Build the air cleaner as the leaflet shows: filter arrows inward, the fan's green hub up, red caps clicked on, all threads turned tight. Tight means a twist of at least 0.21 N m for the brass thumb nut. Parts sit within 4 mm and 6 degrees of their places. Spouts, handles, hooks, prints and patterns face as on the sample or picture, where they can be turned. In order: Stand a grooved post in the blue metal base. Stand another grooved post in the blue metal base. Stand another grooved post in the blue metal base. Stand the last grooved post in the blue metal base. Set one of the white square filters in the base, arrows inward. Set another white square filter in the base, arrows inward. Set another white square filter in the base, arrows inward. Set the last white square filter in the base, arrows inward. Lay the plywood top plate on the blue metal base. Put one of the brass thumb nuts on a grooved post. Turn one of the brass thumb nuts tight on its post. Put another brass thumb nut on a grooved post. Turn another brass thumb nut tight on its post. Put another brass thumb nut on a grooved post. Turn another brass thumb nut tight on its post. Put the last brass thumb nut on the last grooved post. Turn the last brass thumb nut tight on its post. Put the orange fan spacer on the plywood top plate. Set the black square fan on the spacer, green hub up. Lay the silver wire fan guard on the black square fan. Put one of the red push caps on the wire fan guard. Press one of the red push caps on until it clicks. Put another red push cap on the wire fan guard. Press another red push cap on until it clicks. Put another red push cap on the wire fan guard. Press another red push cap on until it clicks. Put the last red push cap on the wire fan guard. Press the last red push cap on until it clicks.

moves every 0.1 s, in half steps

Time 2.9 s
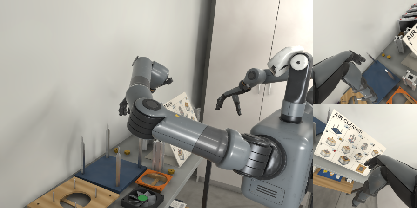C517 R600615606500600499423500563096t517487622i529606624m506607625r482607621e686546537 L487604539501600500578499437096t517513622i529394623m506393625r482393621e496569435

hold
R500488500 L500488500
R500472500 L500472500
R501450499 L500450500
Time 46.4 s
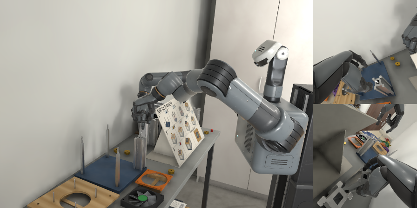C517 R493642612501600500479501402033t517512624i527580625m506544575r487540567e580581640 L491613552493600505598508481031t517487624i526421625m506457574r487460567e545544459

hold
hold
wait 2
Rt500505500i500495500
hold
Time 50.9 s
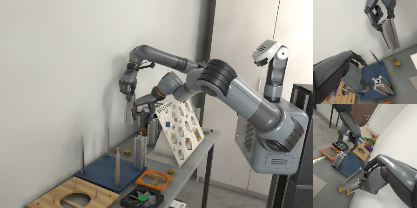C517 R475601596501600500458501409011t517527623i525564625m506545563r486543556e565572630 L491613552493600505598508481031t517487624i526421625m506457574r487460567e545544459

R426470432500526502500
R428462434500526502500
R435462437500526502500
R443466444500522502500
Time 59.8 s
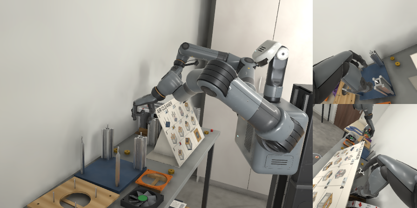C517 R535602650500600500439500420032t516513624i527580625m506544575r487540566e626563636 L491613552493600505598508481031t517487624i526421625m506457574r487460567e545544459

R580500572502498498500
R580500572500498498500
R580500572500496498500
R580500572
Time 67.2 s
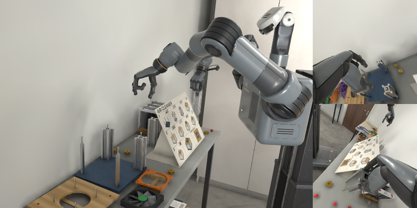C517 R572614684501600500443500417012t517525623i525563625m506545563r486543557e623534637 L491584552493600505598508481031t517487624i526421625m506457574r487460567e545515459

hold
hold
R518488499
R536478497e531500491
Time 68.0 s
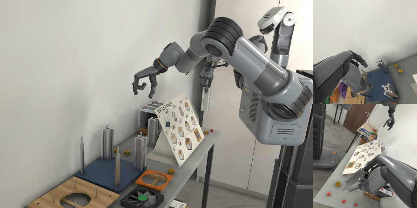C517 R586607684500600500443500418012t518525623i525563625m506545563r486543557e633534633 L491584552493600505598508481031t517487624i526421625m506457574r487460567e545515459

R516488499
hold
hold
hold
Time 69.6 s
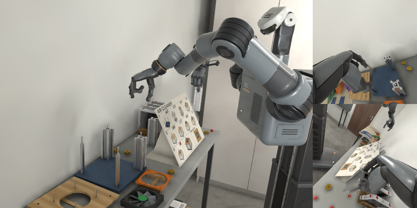C517 R572606680501600500451500413012t517525623i525563625m506545563r486543557e624533632 L488584539493600504599508490031t517487624i526421625m506457574r487460567e551515452

hold
hold
hold
R502476500 L502500480
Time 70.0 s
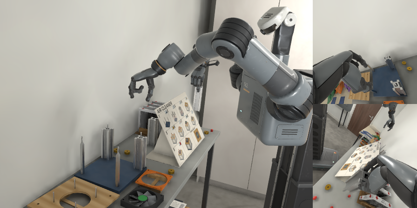C517 R572606680501600499452500413012t517525623i525563625m506545563r486543557e624533633 L488584539493600504599508490031t517487624i526421625m506457574r487460567e551515452

R500450498 L501502454500500498500
R500424496500502500500 L501504428
R500404494 L501506408498500498500e525498432
R502392496502502500500 L503506398498500496500e533498426
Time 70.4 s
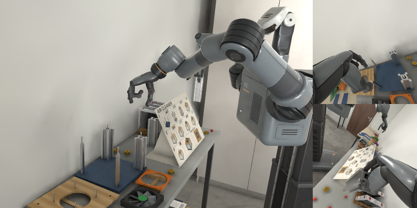C517 R572592680501600500451500413012t517525623i525563625m506545563r486543557e626531631 L488585525494600504599506490031t517487624i526421625m506457574r487460567e555515440

R500390496500502500500 L503506396498500496500e537504423
R488394488500502500500 L504506396496500496500e539508425
R472404472500502500500 L502506396496500496500e543512429
R453428449500504500500 L502508394498500496500e547514433
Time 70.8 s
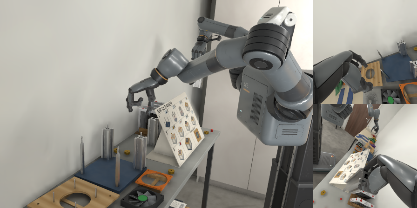C517 R568567676501600501449501414012t517525623i525563625m506545563r486543557e627528629 L489587500497600502599503490031t517487624i526421625m506457574r487460567e564517423

R435454431e510506498 L502508394498500496500e549516437
R427476423498502500500e512524508 L501506402498500496500e547516445
R425492423498504500500e506522508 L501506414498500496500e543516455
R425500425e500520510 L501504436
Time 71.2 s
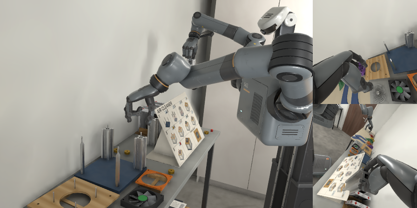C517 R552563659502600500447501415012t517525623i525563625m506545563r486543557e628531629 L490588479500600501599500490031t517487624i526421625m506457574r487460567e574521411

R423500423500502502500e492514512 L501502456498500498500
R423500423500502502500e484514514 L500502478
R425498421500504500500e476514516
R423498421
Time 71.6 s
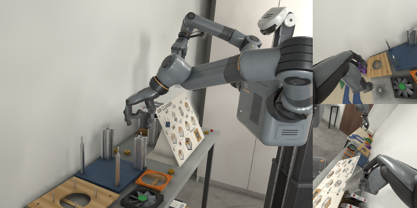C517 R535563642502600501445502416012t517525623i525563625m506545563r486543557e625534632 L490589475500600501599500490031t517487624i526421625m506457574r487460567e577522408

R423498421498502502500 L500498500
R423498421498502502500
R425498423500504502500
R425498421
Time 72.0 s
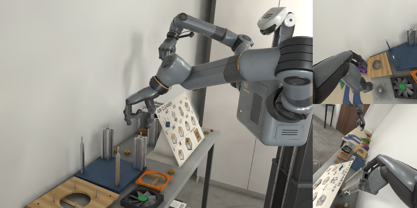C517 R519563625502600501443501418012t517525623i525563625m506545563r486543557e615534635 L490589475500600501599500490031t517487624i526421625m506457574r487460567e577522408

R423498421500502502500
R423498421500502502500
R423498423500504502500
R423498423
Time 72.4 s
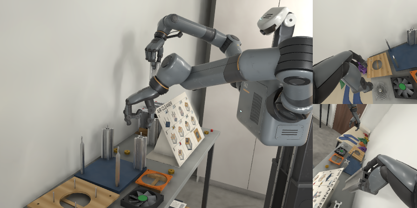C517 R502563608501600501442502419012t517525623i525563625m506545563r486543557e600535638 L490589475500600500599500490031t517487624i526421625m506457574r487460567e577522408

R425498423500504502500
R423498423500504502500
R423498423500504502500
R423500423498504502500
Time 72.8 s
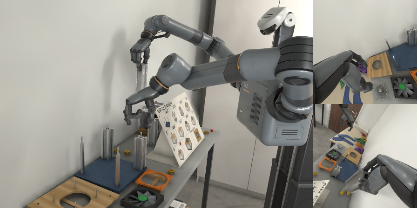C517 R487563593501600501440501420012t517525623i525563625m506545563r486543557e581539636 L490589475500600500599500490031t517487624i526421625m506457574r487460567e577522408

R425504423500504502500
R425510423500504502500
R425518425500504502500e419512461
R425528427500504502500e427510457
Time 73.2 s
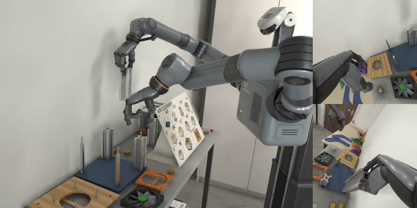C517 R469566574501600500438500422012t517525623i525563625m506545563r486543557e562542629 L490588475500600501599500490031t517487624i526421625m506457574r487460567e577522408

R427534429500504502500
R429540429
R429542431500504502500
R429544431
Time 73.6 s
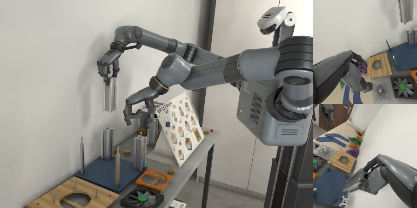C517 R453575558501600500436500423012t517525623i525563625m506545563r486543557e546546618 L490589475500600501599500490031t517487624i526421625m506457574r487460567e577522408

R431544431500504502500
R431544431
R431544431502504502500e447514409
R433542435502504502500t505522494e453510401
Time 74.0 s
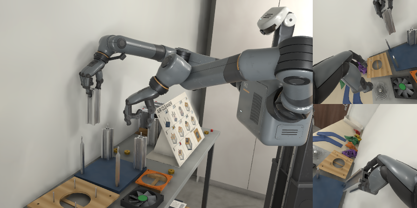C517 R438585542501600500434500425012t517525623i525563625m506545563r486543557e534550600 L490589475500600500599500490031t517487624i526421625m506457574r487460567e577522408

R439538443500504502500e461512399
R459534461e477512426
R478528480
R492514498
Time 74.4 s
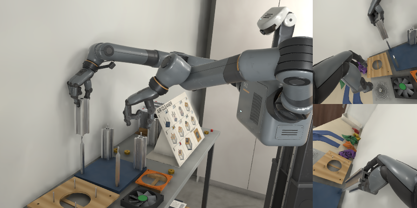C517 R430592534501600499433500426012t517525623i525563625m506545563r486543557e528553583 L490589475501600501599499490031t517487624i526421625m506457574r487460567e577522408

hold
hold
R500498502
hold
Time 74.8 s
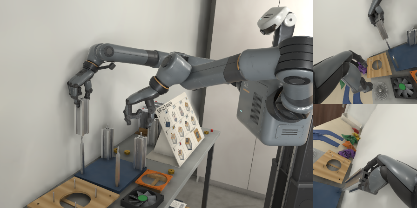C517 R430592535500600499433500426012t517525623i525563625m506545563r486543557e528553583 L490589475500600501599500490031t517487624i526421625m506457574r487460567e577522408

hold
R502510498500498498500
R504524496500496498500
R504534498
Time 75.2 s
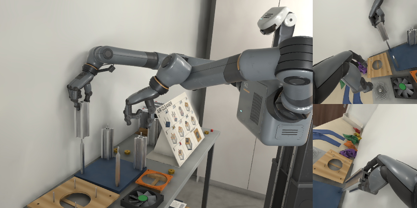C517 R430595534501600500434500425012t517525623i525563625m506545563r486543557e528555582 L490589475500600501599500490031t517487624i526421625m506457574r487460567e577522408

R502532498
R500526500
R500520500
R502514500
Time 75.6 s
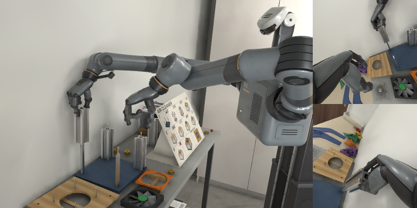C517 R430602534501600500434500425012t517525623i525563625m506545563r486543557e528558582 L490589475501600501599500490031t517487624i526421625m506457574r487460567e577522408

R502512498
R502510500
R502510500
R502510500
